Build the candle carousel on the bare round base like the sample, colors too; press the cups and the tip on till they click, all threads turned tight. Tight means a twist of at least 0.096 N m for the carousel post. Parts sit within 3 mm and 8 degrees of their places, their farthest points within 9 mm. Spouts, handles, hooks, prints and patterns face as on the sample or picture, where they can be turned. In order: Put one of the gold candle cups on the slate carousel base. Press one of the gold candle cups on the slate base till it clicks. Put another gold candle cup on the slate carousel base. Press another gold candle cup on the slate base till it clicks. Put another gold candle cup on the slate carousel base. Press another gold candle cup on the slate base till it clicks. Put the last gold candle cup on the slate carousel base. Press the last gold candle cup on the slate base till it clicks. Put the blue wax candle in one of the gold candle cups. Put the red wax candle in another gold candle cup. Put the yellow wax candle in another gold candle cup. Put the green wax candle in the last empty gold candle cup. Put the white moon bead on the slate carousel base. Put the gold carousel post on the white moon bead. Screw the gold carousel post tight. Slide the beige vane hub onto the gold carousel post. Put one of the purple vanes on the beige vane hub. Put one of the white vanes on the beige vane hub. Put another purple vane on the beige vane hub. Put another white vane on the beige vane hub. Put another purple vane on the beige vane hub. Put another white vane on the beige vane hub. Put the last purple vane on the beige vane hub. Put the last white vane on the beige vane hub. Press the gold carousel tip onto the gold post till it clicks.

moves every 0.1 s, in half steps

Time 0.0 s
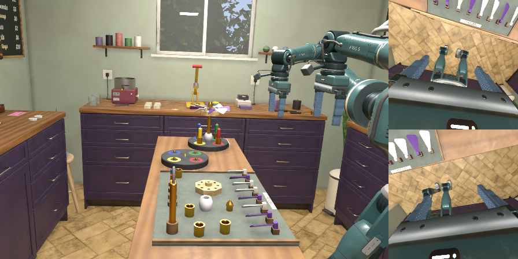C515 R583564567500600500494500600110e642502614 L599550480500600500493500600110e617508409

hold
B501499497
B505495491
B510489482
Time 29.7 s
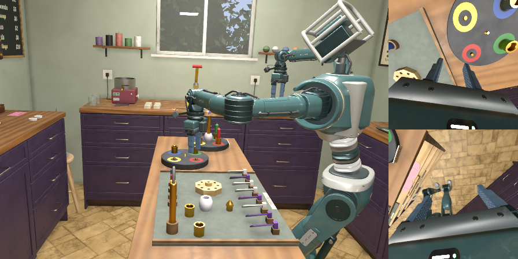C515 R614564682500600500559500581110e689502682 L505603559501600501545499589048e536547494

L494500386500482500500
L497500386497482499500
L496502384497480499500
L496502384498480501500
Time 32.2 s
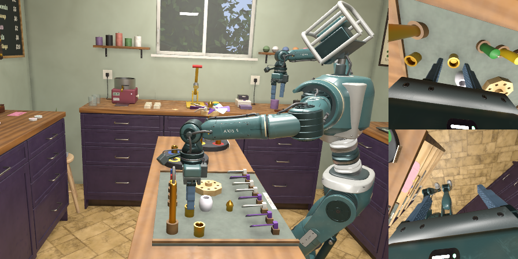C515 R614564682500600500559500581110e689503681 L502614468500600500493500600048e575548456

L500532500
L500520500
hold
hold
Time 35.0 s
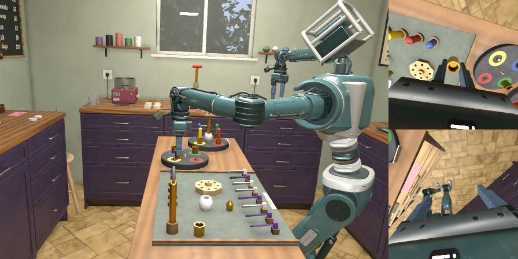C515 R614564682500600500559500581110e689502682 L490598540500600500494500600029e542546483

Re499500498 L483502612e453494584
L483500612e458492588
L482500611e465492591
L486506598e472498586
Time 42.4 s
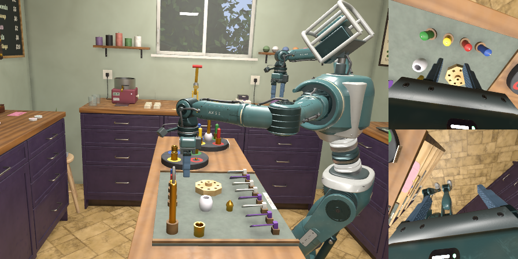C515 R614564682500600500559500581110e689502681 L498603501500600501492499600048e563547463

L519502391e553504464
L517500392500498500500e551504468
L518500394e547502473
L520502393e543502478
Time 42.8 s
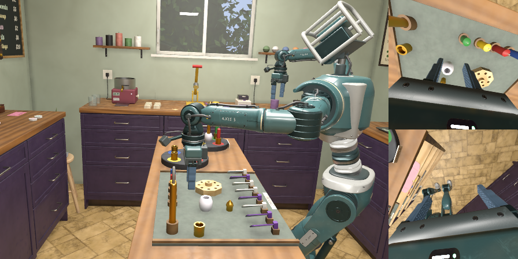C515 R614563682500600500559500581110e689502681 L503603476500600501491499600048e574547456

L520502393e538500481
L518500394497500499500e532500487
L518504394e526500488
L519508398e518500491
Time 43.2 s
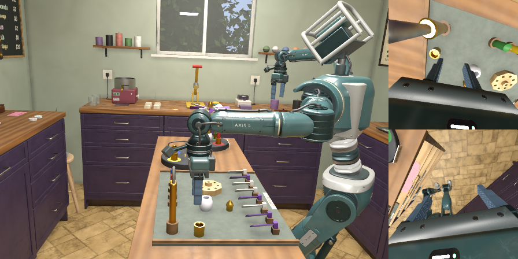C515 R614564682500600500559500581110e689502681 L507604453500600500491500600048e581548453

L517518414500498500500e513502494
Re501502502 L512528433e506504498
L505534464
L501532487
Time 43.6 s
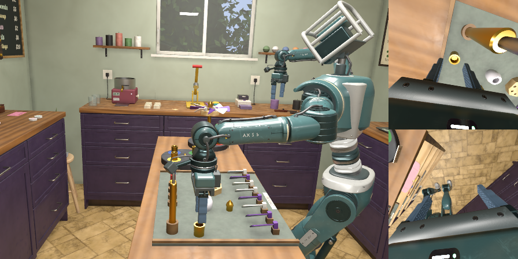C515 R614563682500600500559500581110e689502681 L509610442500600501490499600048e583548453

L500520500
hold
hold
L500500500
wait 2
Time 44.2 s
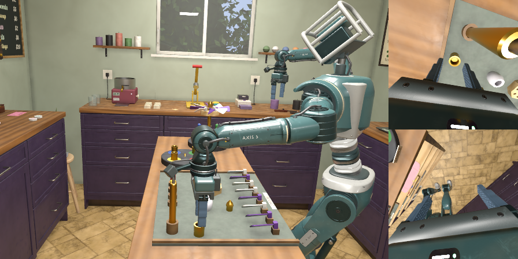C515 R614564682500600500559500581110e689503681 L509612442500600500490500600048e583548453

L498514504499500498500
L497526507
L497534507
L499532503498502501500
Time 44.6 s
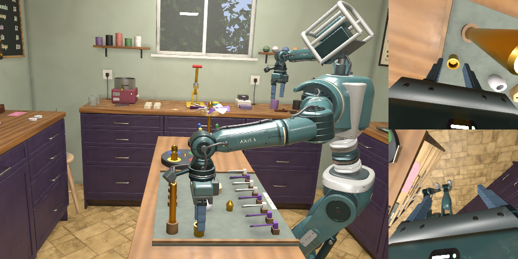C515 R614564682500600500559500581110e689503681 L509616443500600500490500600048e581548453

L500520500
L500506500500500500500
hold
L500498500500500500460
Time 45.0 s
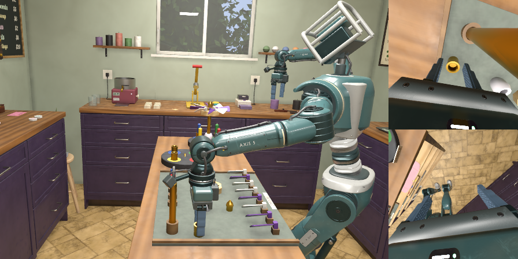C515 R614564682500600500559500581110e689503681 L509619443500600499491501600048e581549454

L500500500500500500460
L500500500500500500460
L500500500500500500465
hold
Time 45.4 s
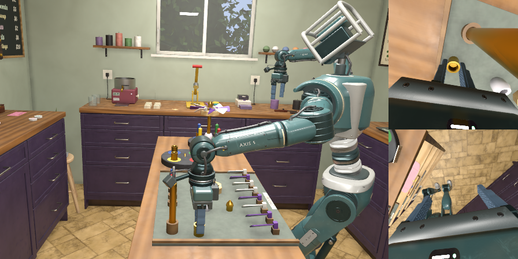C515 R614564682500600500559500581110e689503681 L509619443500600499491501600028e581549454

hold
L500498500
L501484502
L500470507
L500460531
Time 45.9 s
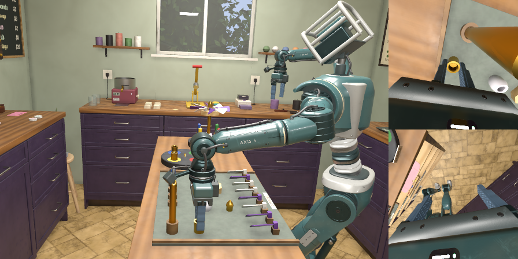C515 R614564682500600500559500581110e689503681 L509616443500600499491501600028e582548453

L498458558
L498466584
L501474599e497502499
L501482606e492504503
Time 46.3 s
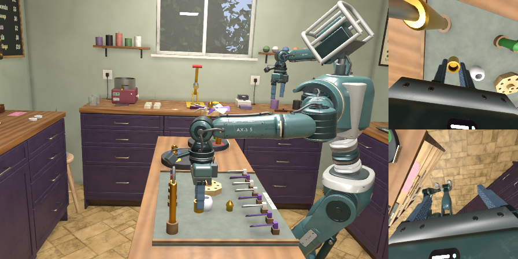C515 R614564682500600500559500581110e689503681 L508608459500600499491501600028e583547453

L500484609503500501500e484502508
L498488610e476502510
L498490610
L500492609
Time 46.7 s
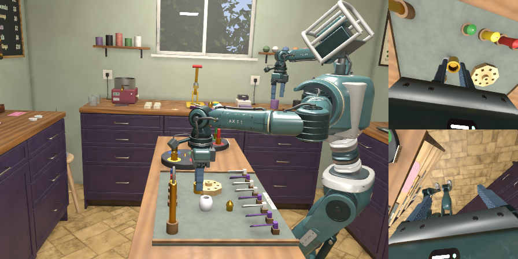C515 R614563682500600500559500581110e689502681 L508606479500600499491501600028e578548455

L500492609
L500492609
L500492609
L500492609
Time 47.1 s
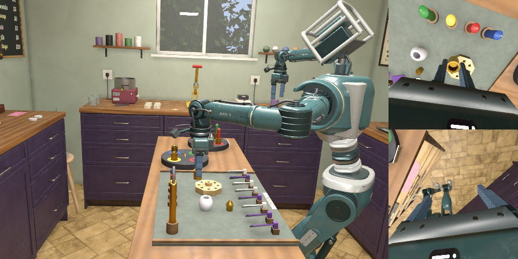C515 R614564682500600500559500581110e689502682 L508604505500600499491501600028e567547460

L500492609
L500492609
L500492609
L500492609
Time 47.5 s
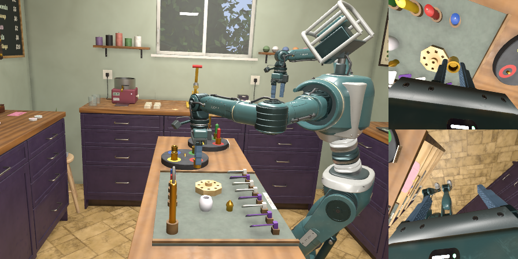C515 R614564682500600500559500581110e689502681 L508602528500600499491501600028e554547470

Re500500500 L500492609e441494563
L499492607
L499490607
L500492609503500501500
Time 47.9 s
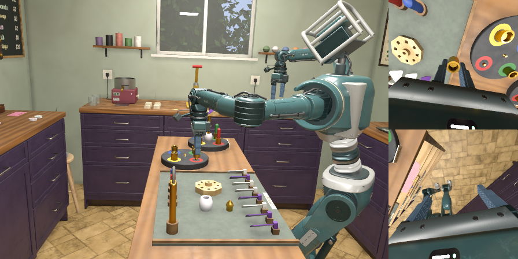C515 R614564682500600500559500581110e689502681 L507600548500600499491501600028e541546485

L501494606
L500498594
L500506578
L500516557e484498550
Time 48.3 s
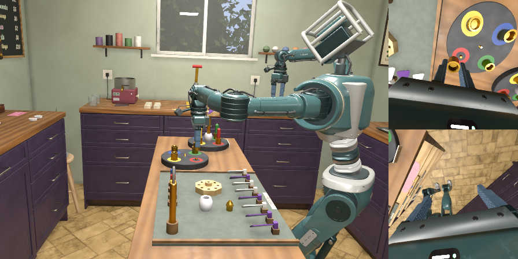C515 R614564682500600500559500581110e689502681 L507600571500600500491500600028e533547501

L500526538
L498530520
L499530506
L500518500
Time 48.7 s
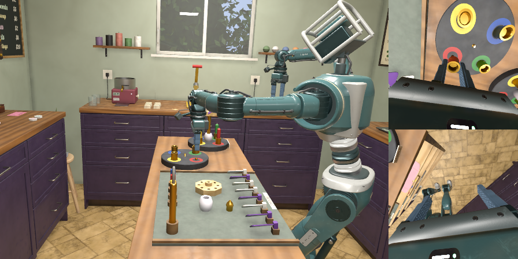C515 R614564682500600500559500581110e689502682 L507605577500600500491500600028e532548506

hold
hold
L500500500
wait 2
L501510497497500499500
L502518496
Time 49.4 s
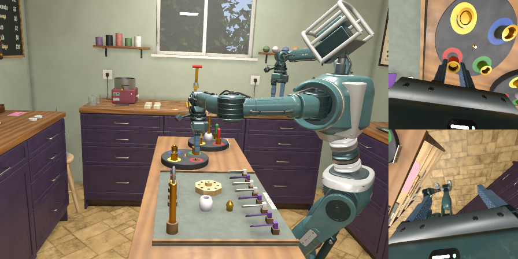C515 R614564682500600500559500581110e689502682 L507607577500600500491500600028e532548506

L502524496499500498500
L501524497
L499524498
L500520500
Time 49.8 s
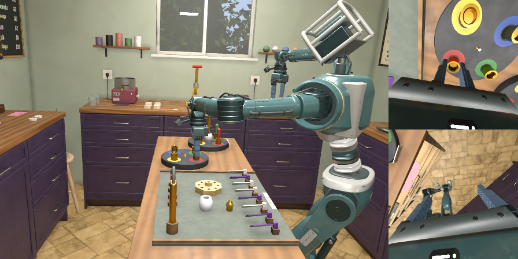C515 R614564682500600500559500581110e689502682 L507613576501600499491501600028e532550506

hold
L500504500
hold
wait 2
L500504500500500500510
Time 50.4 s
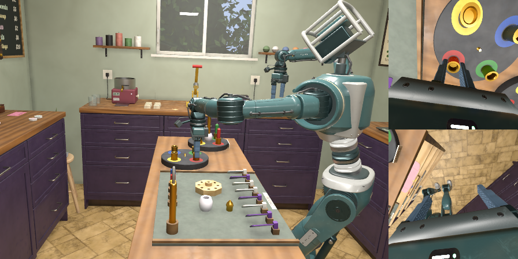C515 R614564682500600500559500581110e689502682 L507613576501600499491501600028e532551506

L500504500500500500509
hold
hold
L502492499
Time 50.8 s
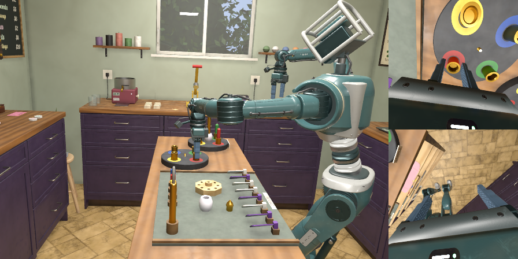C515 R614564682500600500559500581110e689502682 L507613576501600499491501600037e532551506

L500484500
L500476500
L500474500
L500480500
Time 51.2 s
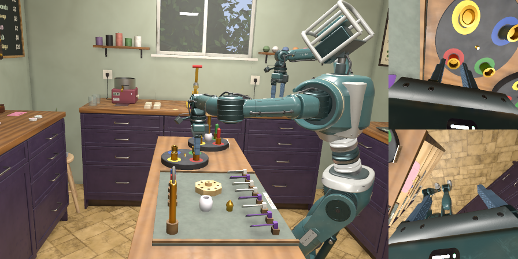C515 R614564682500600500559500581110e689502682 L507609576501600499491501600037e532549506

hold
L500498500
L500500500500500500481
hold
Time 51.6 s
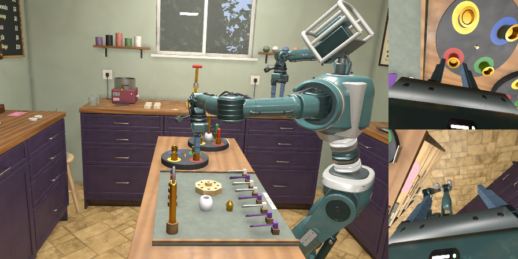C515 R614564682500600500559500581110e689502682 L507608576501600499491501600033e532549506

hold
hold
hold
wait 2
L500508500
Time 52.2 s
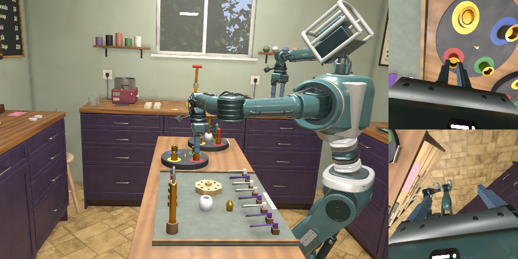C515 R614564682500600500559500581110e689502682 L507608576501600500491501600018e532549506

L500514500
L500520500
L500526500
L500532500
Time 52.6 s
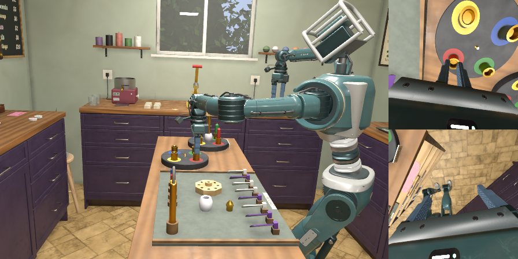C515 R615563681500600500559500581110e689502682 L507609576500600500491500600018e532550506

L500538500
L502540499
hold
hold
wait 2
